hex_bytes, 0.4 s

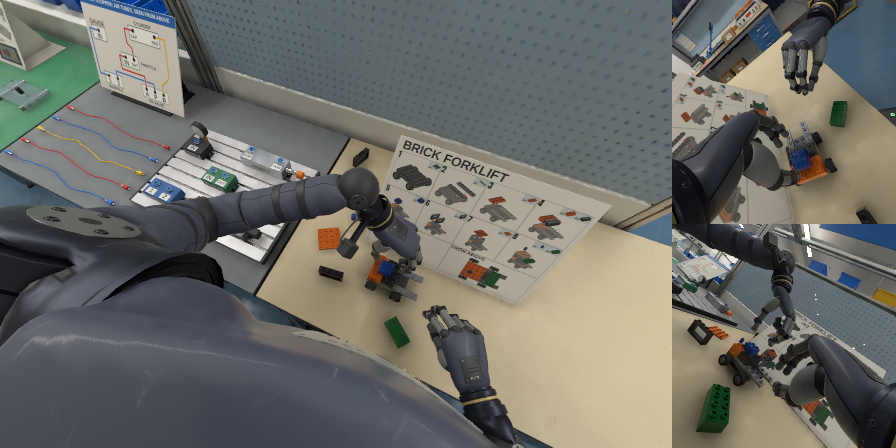R 200 587 80, -11 75 66, -13 -66 74, 16, tips 15 31 124, 24 63 125, 6 63 126, -9 40 66, -21 39 60. L 125 570 208, -2 100 -4, -93 -1 36, 47, tips 15 -13 125, 23 -82 127, 6 -69 122, -10 -40 66, -21 -39 60. Base. Head 25 62. Camera 1493, 0 88 47, 100 0 0

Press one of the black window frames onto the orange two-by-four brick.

800800800800800800D3F8008008008008008008008008008008008008008008008008008008008008004097FE8E27E87BE73E7DC8088C3646800800800800800800800800800800800
